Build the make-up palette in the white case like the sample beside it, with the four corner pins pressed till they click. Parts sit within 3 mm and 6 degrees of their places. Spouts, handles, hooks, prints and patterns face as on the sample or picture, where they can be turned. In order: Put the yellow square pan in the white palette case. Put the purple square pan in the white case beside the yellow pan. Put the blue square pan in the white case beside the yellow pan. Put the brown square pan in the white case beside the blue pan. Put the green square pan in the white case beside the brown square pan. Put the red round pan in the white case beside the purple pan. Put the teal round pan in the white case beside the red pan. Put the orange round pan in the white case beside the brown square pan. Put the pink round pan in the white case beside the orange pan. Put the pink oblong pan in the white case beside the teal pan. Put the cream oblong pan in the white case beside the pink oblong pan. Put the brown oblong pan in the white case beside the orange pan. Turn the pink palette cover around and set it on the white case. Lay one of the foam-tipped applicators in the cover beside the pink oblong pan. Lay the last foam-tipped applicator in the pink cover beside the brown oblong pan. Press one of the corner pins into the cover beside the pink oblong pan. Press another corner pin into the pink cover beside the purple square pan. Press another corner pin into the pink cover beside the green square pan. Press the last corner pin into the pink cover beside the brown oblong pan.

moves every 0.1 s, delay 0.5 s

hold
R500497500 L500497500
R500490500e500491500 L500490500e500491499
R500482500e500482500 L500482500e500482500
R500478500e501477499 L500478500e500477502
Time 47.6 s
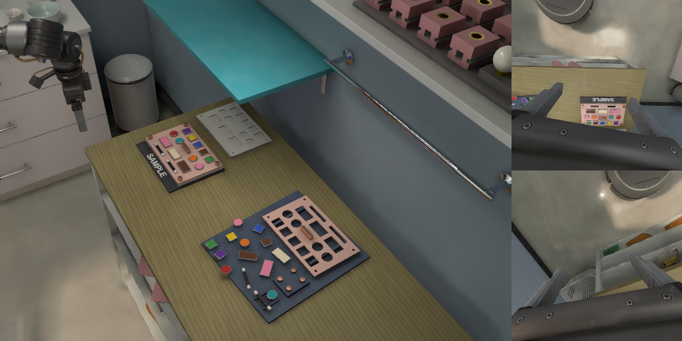C544 R439770347500600500469500595110e388687311 L385745557501600500469501595110e323679546

R499482500e501480499 L499481500e500480502
R499489500e500488499 L500489500e500488501
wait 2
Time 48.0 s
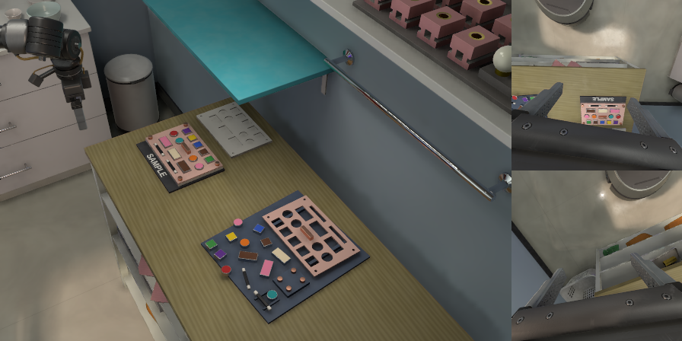C544 R439768347500600500468500595110e388686311 L385742557501600500469501595110e323678546

hold
hold
hold
L499499500
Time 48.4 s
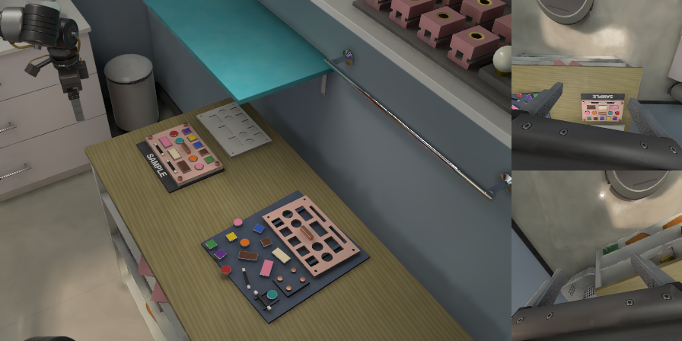C544 R439762347500600500469500595110e388679311 L385736557501600500469501595110e323670546

L498498502
L496497504500500499500
L494495506500501498500
L492493508500501497500
L489491510500501496500
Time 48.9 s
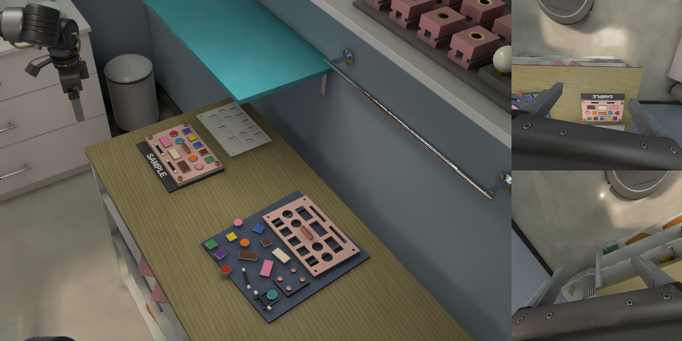C544 R439762347500600500469500595110e388679311 L385736557501600500469501595110e323670546

L487490512500502495500e477498504
L485489514501502494500e473498503
R500500500 L482488515501502494500e470499504
L480488516500503493500e468501505
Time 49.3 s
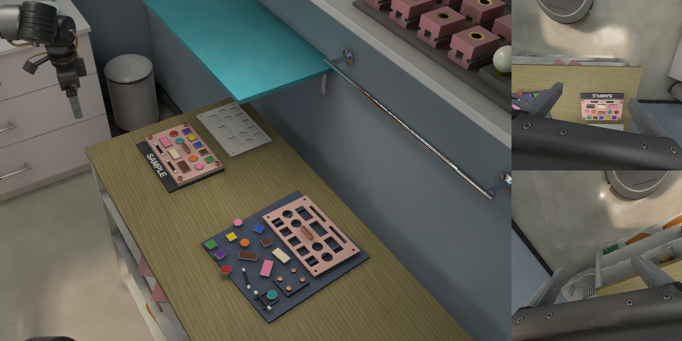C544 R439762347500600500469500595110e388679311 L384735558502600500470501595110e321670547

L478489517500504492500e464503506
L477490517500504491500e462506507
L475491517500505491500e461508507
L474492517500505490500e459511507
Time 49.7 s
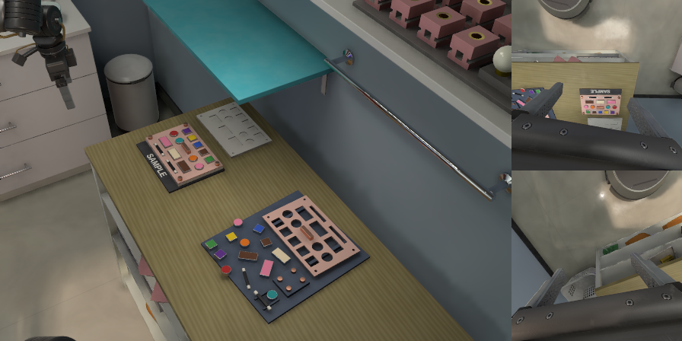C544 R439762347500600500469500595110e388679311 L378731564510600500472503596110e313670548

L474494516500506490500e458514508
L475496515500507489500e457518508
L476499514500508488500e459522509
L478502512501509487500e459527510
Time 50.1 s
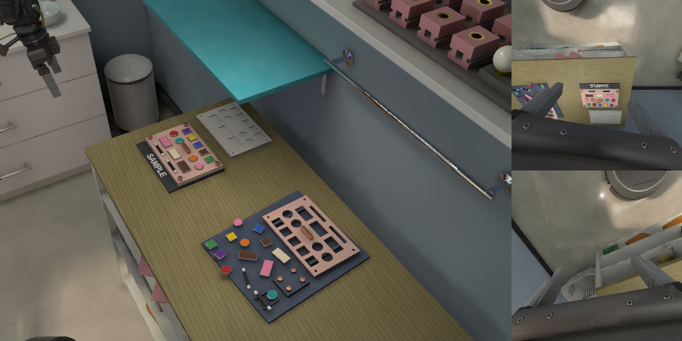C544 R439762347500600500469500595110e388679311 L371727569519598499477505597110e299671551

L480505510501510487500e462531510
L484507508501512487500e465534511
L488509505501513486500e469537512
L493509502502514485500e473539512
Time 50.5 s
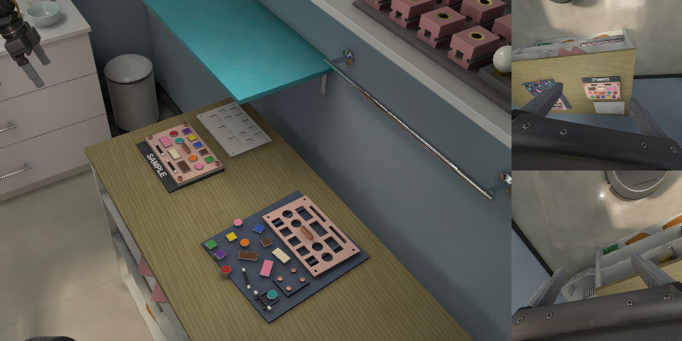C544 R439762347500600500469500595110e388679311 L361724576533594497486508599110e282676554

L498510499503515485500e478543513
L504510496504516484500e484544514
L509509492504517484500
L514507489505518483500
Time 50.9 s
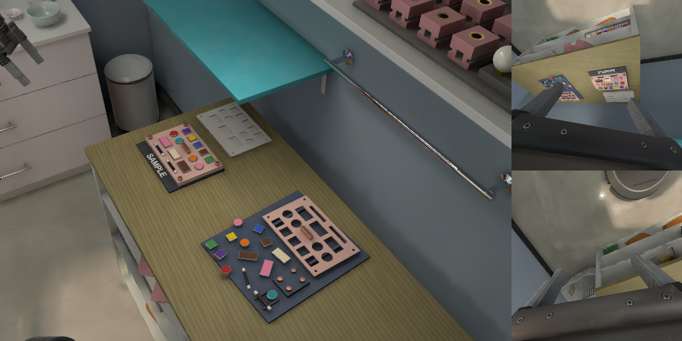C544 R439762347500600500469500595110e388679311 L352726580551586491504509600110e266689559

L519504485507519483500
L524503480508520483500e511540517
L531511472507523485500e523540520
L541527460505530488500e540543526
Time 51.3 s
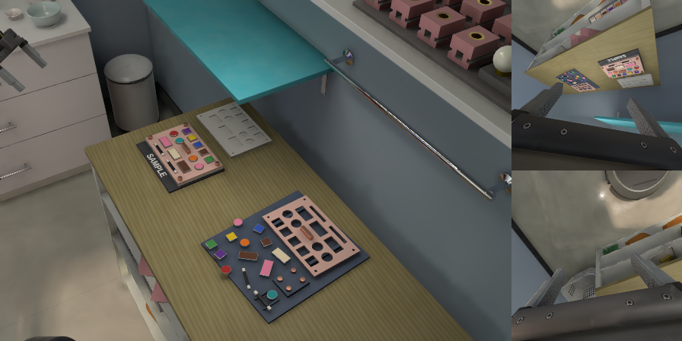C544 R439762347500600500469500595110e388679311 L352730580566573481526501597110e257705564

L549539450504534491500e555539527
L552542447505533494500e564532522
L550540447506528497500e565522517
L545536447508526498500e566511510
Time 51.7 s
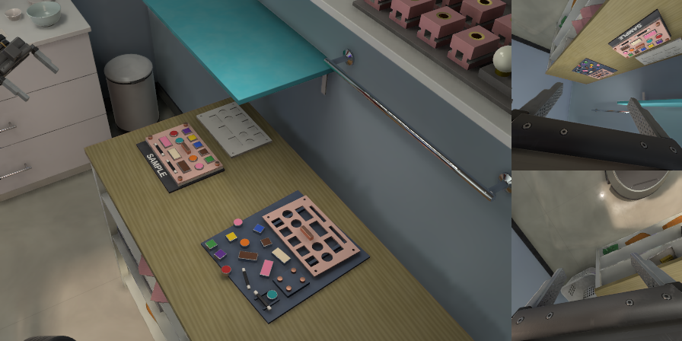C544 R439762347500600500469500595110e388679311 L360732573574559469549484586110e258722570

L540532447509525498500e564503505
L536531447511524499500e564496502
L531528450513523499500e561488497
L526526452515524499500e561481493
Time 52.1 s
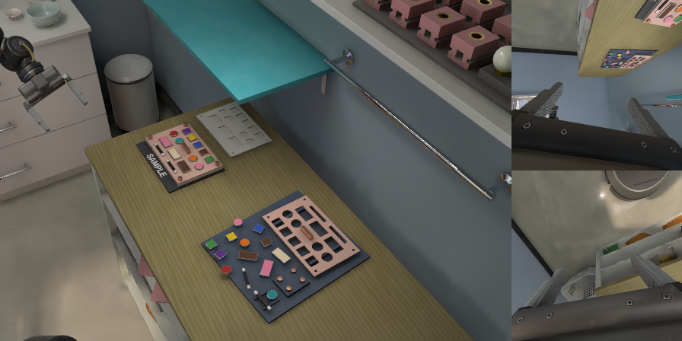C544 R439762347500600500469500595110e388679311 L379747554561554442578471556110e277737580

L520524457516523499500e555476490
L515523463517522499500e551471485
L511522469518521499500e547469482
L508520476519519499500e542468480
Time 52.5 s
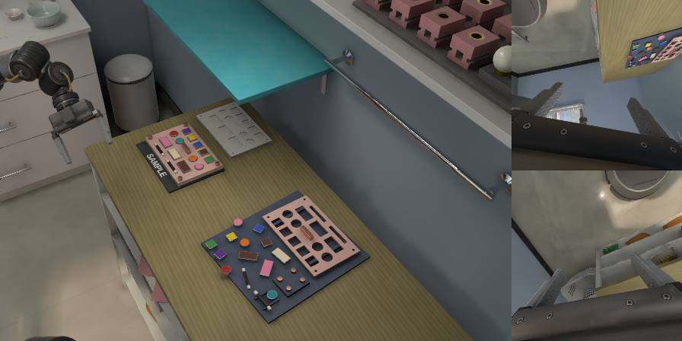C544 R439762347500600500469500595110e388679311 L395760532540562432591464522110e304740583

L506518483519518499500e537467478
L504516489519517500500e532466477
L502514495518515500500e527466476
L502511501518514500500e523466476
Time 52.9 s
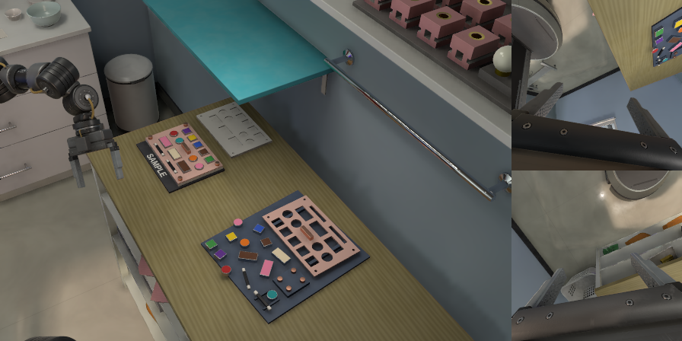C544 R439762347500600500469500595110e388679311 L402770516520576438591462484110e326731578

L501509505517512500500e519468476
L501506508516511500500e516471476
L501504510515510500500e513473477
L501501511514508500500e511476479
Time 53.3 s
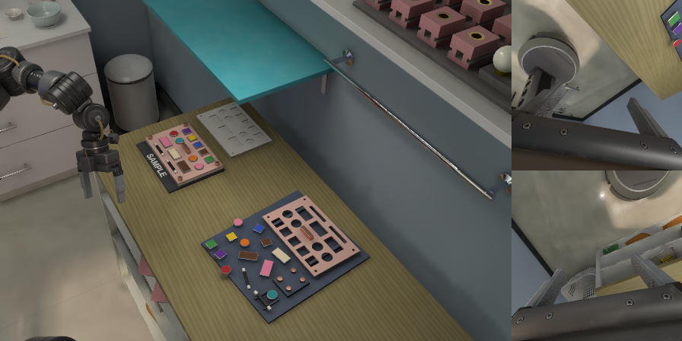C544 R439762347500600500469500595110e388679311 L405777509508590456583470453110e342718570

L500500512513507501500e508478481
L500499511511506501500e506482483
L501498510509505500500e504485486
L501498508507503500500e503488489
